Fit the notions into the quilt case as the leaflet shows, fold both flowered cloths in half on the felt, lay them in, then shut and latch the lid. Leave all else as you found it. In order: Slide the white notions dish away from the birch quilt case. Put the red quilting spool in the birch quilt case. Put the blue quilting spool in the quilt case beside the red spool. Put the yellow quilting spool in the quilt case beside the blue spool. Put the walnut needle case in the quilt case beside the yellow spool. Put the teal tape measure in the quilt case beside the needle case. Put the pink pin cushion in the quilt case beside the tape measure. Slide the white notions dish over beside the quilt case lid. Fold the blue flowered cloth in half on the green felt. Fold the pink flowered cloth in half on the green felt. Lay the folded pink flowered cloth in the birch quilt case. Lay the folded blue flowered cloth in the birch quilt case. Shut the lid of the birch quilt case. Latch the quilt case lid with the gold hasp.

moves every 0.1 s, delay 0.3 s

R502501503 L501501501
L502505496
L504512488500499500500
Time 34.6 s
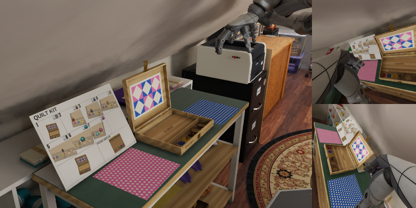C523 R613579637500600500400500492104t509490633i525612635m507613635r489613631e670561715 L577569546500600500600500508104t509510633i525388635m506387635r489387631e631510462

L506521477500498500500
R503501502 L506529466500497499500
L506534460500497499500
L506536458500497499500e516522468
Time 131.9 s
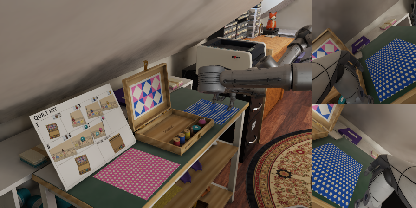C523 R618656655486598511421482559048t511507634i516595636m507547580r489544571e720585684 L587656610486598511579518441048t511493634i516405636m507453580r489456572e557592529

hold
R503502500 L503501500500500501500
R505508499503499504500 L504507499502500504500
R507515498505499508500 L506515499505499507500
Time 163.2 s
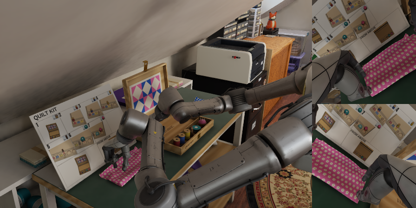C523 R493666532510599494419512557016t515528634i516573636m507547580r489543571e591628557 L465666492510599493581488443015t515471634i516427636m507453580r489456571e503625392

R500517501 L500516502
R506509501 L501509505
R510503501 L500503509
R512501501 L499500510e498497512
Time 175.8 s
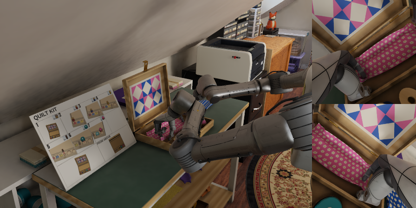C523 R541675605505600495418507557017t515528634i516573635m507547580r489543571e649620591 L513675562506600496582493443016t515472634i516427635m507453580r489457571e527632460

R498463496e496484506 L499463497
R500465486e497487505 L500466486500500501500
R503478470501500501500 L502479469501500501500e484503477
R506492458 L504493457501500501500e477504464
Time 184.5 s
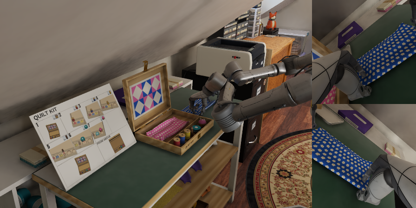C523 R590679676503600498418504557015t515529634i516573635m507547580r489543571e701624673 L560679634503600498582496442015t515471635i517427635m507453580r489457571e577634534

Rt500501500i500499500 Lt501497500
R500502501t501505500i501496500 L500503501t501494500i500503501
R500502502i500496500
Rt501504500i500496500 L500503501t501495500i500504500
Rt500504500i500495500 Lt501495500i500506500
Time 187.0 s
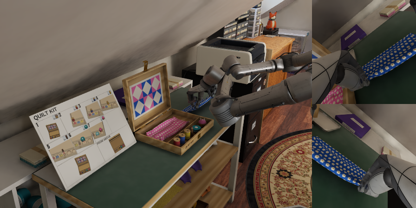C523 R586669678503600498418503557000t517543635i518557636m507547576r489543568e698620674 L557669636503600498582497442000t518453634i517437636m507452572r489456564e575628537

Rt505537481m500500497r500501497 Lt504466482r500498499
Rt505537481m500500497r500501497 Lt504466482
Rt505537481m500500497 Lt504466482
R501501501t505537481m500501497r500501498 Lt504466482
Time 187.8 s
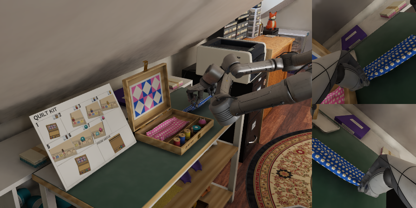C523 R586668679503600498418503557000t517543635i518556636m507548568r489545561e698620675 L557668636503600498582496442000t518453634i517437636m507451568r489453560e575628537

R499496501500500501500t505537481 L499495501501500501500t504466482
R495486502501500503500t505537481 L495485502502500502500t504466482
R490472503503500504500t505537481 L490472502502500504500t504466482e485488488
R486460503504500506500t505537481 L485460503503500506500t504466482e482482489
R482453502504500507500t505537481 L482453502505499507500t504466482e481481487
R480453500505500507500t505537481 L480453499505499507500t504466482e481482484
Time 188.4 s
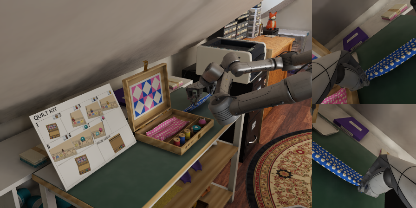C523 R584664679501600500418501557000t517543635i518556636m507548568r489546560e697619675 L555664637501600500582499442000t518453634i517437636m507451568r489453560e574627537

R476460490505500507500t505537481 L475460490504500507500t504466482
R471472476504500507500t505537481e458495490 L471472477504500507500t504466482
R468485465504500506500t505537481 L468485466504500506500t504466482
R468495459503499505500t505537481 L468495459503500505500t504466482
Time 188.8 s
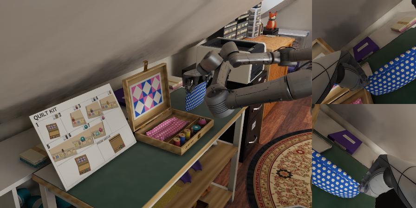C523 R575644680491599507419489557000t517543635i518556636m507548568r489546560e693613677 L546644637491599506582511443000t518453634i517437636m507451568r489453560e568619537

R469501457503500504500t505537481 L468500457503500504500t504466482e483506440
R469502457503500504500t505537481 L469502457502500504500t504466482e486505439
R469501457503500505500t505537481 L469501457502500504500t504466482e489503440
R469501457502500505500t505537481 L469501457502500504500t504466482e492502441
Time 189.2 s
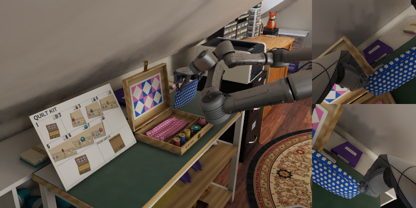C523 R561639665484598511419480556000t517542635i518556636m507548568r489546560e680614673 L532639623483598512580520444000t518453634i517437636m507451568r489453560e561618523

R469501457502500504500t505537481 L469501457502500504500t504466482e495501441
R469501457503500504500t505537481 L469501457503500504500t504466482e498500442
R470501457503500505500t505537481 L469501457503500504500t504466482e501498443
R470501457502499505500t505537481 L469501457502500504500t504466482e503497445
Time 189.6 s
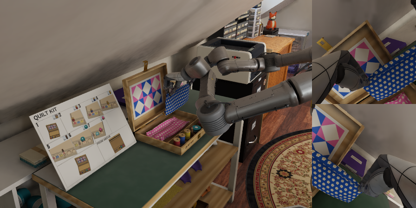C523 R547639647478596515421473555000t517543635i518556636m507548568r489546560e664618664 L517639605478596515579527445000t518453634i517438636m507451568r489453560e556619503

R469503459502499504500t505537481 L469502458502499504500t504466482e505497449
R468505461503500505500t505537481 L469505461503499504500t504466482e508499451
R473514471503500505500t505537481 L472514472503500504500t504466482
R480528489502500504500t505537481 L479528488502500504500t504466482
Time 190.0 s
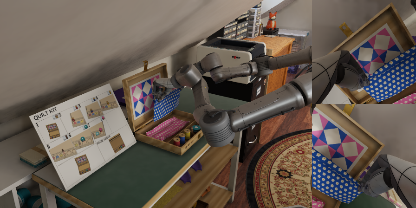C523 R532639629473594519422467554000t517543635i518556636m507548568r489546560e649618651 L503639587472594519577534446000t518453634i517438636m507451568r489453560e556618484

R494536499499500500500t505537481e487508474 L493535498499500500500t504466482
R511535496495500494500t505537481e492507482 L510534496496500494500t504466482
R522530489493500490500t505537481e494507484 L521529489493500489500t504466482
R525528485492500488500t505537481e494506484 L525528484491500487500t504466482
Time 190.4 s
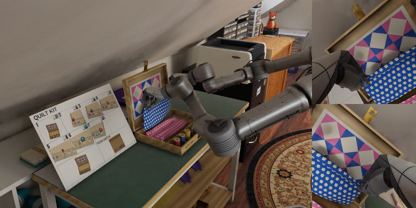C523 R521646620469592523424461553000t517542635i518556636m507548568r489546560e639620639 L492647577468592522576539447000t518453634i517438636m507451568r489453560e558620473

R525529484491500487500t505537481 L525528484491500487500t504466482
R524529486491500487500t505537481 L525529486491500487500t504466482
R523528487491500487500t505537481 L524527487491500487500t504466482
R522525487492500488500t505537481 L522524488492500488500t504466482
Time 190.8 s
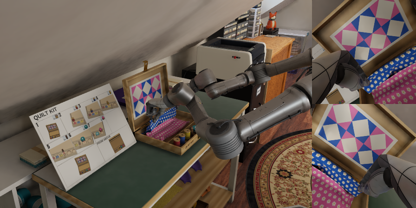C523 R529659614482598513420478556000t517542635i518556636m507548568r489546560e641625638 L500659571482598512580522444000t518453634i517438636m507451568r489453560e559621470

R519519489493500489500t505537481 L518519489493500490500t504466482
R515514492495500492500t505537481 L514514492494500492500t504466482
R509508496497500495500t505537481 L509507496496500495500t504466482
R504503499498500498500t505537481 L505503499t504466482
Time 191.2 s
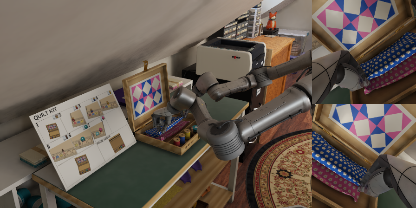C523 R539671607499600501418499557000t517543635i518556636m507548568r489546560e643629636 L510670565499600501582501443000t518453634i517437636m507451568r489453560e559621468

R502501500t505537481 Lt504466482
Rt505537481 Lt504466482
Rt505537481 Lt504466482
Rt505537481 Lt504466482
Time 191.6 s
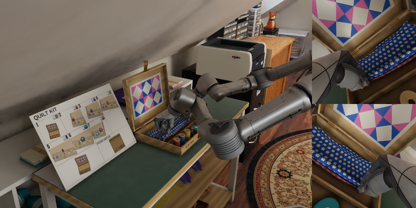C523 R542673606506600496418507557000t517543635i518556636m507548568r489546560e644631635 L513673563505600496582494443000t518452634i517437636m507451568r489453560e559620468

Rt505537481 Lt504466482
R501499501t505537481 Lt504466482
Rt505537481 Lt504466482
Rt505537481 Lt504466482
Rt505537481 L502500501t504466482
Rt505537481 Lt504466482
Rt505537481 Lt504466482
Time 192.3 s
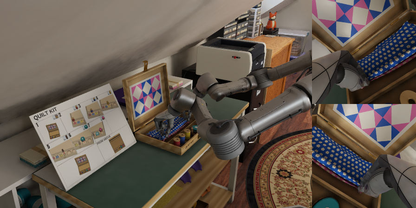C523 R542673606506600496418507557000t517543635i518556636m507548568r489546560e644631635 L513673563505600496582494443000t518452634i517437636m507451568r489453560e559620468

Rt505537481 Lt504466482
Rt505536482i507464480 Lt504467482i507534482
R502502500t502523489i504477488m500499503r500499503 L501501501t502480490i504523490m500501503r500502503
R501503500t499501497i499503499m500498508r500499506 L501502501t499503498i501504497m500501504r500501505
R500502501t498487499i498517500m500500509r500500508 L501502501t497518500i498491500m499501507r500503509
R500501502t498485500i498517499m500502506r500499506 L500501501t497520500i496488500m499500507r500501506
R500500502t498486501m500500505r500499505 L499500502t497516501m500500503r500501505
R499500502t499495501i499504500r500498503 L499499503t499506500i499496500m500500502r500500503
R498497502m500499501 L499498503t500500501m500500502
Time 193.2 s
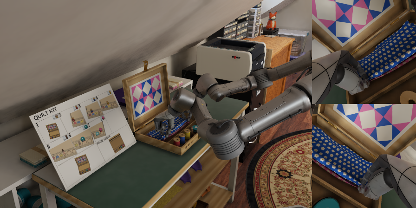C523 R542674606506600496418507557000t517541633i517561635m507547575r489545566e644631635 L512673563505600496582494443000t517457633i518438634m507452572r489455566e559621468

R498493502t500501500m500500501 L499494502t500499500
R499484502i500499500 L499484502m500500502
R500474502e482482492 L500474500i500501500m500500502e495482490
R499462500501500502500e480477493 L499463494500501500500m500500502
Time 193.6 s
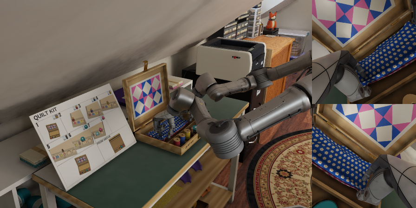C523 R541673606506600496418507557017t515528634i516574635m507547580r489543571e643630634 L511673564505600496582494443017t515472634i516427635m507453577r489456571e559620469

R497453498503500504500e479475492 L498461483501503501500
R495452493506500509500e479478488 L497472466502504503500m500500501
R493455488509500513500e480481485 L497488451503505503500
R493459484510500515500e480483482 L497496445504506504500
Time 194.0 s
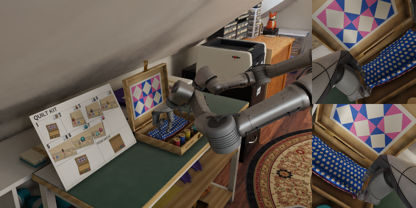C523 R539663607504600497418506557015t515529634i516573635m507547580r489543571e641625636 L510663563505600496582494443016t515471634i516427635m507453579r489456571e556614468

R493460484510500516500 L497497445503507504500
R493462486510500516500 L497497446503507504500
R493465487510500515500 L497497450503506504500
R495472490508500511500 L498498460502504503500
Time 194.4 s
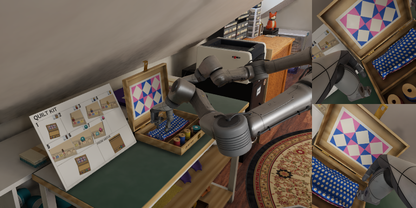C523 R535643603488599508419485557015t515529634i516573635m507547580r489543571e637619637 L508655545500600501578501437015t515471634i516427635m507453580r489456571e561605448

R497481493506500508500 L499499472501503502500
R499492497 L501501487
hold
hold
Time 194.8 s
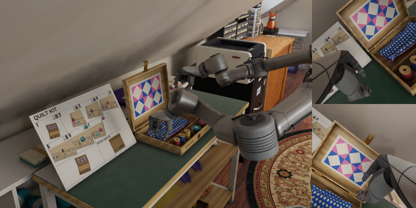C523 R531628598469592522424462553015t515529634i516573635m507547580r489543571e634615635 L505653524494600505572508431015t515471634i516427635m507453580r489456571e570594430

hold
R495494505501500502500t500497500i500502500e487487487
R487487511502500504500t499495500i500504500
R478480517503500505500i500504500
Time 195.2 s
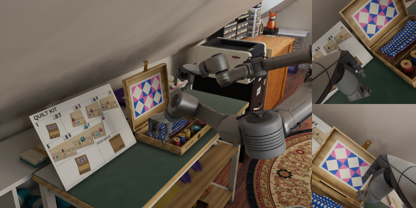C523 R530625597466591524426458552015t515529634i516573635m507547580r489543571e633614634 L505653521493600506571509430015t515471634i516427635m507453580r489456571e572592427

R471475521504499506500
R468473523505499507500
R468474524504500507500e482474480
R468481523503500506500e481474477
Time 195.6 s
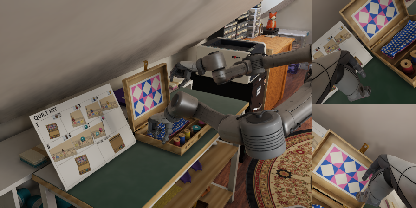C523 R525620601462588527428453551021t514525634i516576635m507547581r489543571e631610635 L505653521493600506571509430015t515471634i516427635m507453580r489456571e572592427

R469488523502500505500
R470495522
R473500521
R481509516499499500500
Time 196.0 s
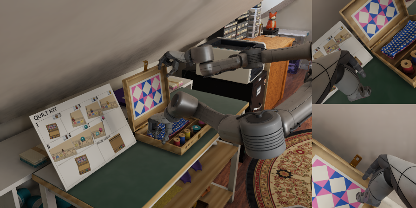C523 R510610611455583532432445547023t514524634i516577635m507547581r489543571e628601634 L505653521493600506571509430015t515471634i516427635m507453580r489456571e572592427

R490515509499499499500
R497518505499500499500
R502516501498500499500
R510508495498500497500
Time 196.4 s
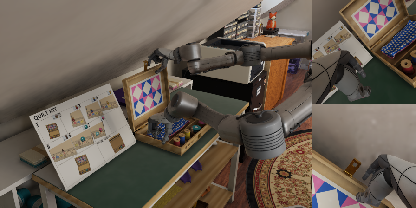C523 R498610619454582532432443547023t514524634i516577635m507547581r489543571e624597629 L505653521493600506571509430015t515471634i516427635m507453580r489456571e572592427

R518500490497500495500
R527498484496500494500e495495491
R533496479495500493500e496495493
R539495475495500493500e496498492
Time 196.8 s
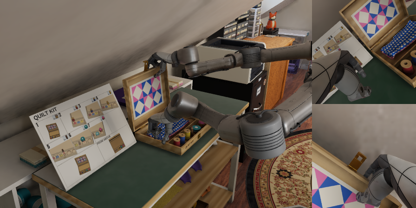C523 R498615620456584531431446548023t514524634i516578635m507548580r489543571e624599628 L505653521493600506571509430015t515471634i516427635m507453580r489456571e572592427

R543497471495500493500e495502489
R545504469498500497500e497509489
R545512469502500501500e499516488
R544520471505500506500e501523487
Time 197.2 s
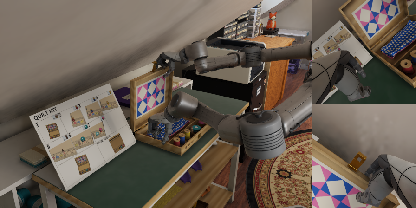C523 R510613611463590525426456551023t514524634i516578636m507547581r489543571e627600633 L505654521493600506571509430015t515471634i516427635m507453580r489456571e572592427

R543526473507500510500e502526485
R541533475508500511500e503528483
R538537476508500511500e502527481
R535541478508500512500e502528478 L502501501
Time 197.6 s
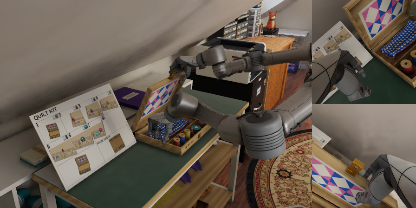C523 R528617598461588526427453550023t514524634i516578635m507547581r489543571e631608636 L505653521493600506571509430015t515471634i516427635m507453580r489456571e572592427

R531543480508500512500e502527476
R528546483508500512500e502526474
R524547485508501512500t500502500e501525473
R520545488507500510500e500522472
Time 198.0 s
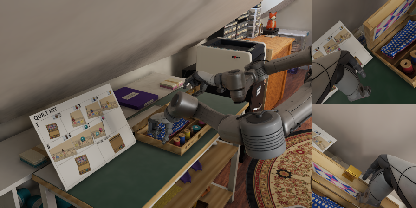C523 R543631588447577536437436544024t514523634i516578635m507547581r489543571e638622635 L505653521493600506571509430015t515471634i516427635m507453580r489456571e572592427

R515541491506500509500e500519473
R511534494505500508500e499516473
R509530496504500507500t501503499
R507525496504500505500e502517475
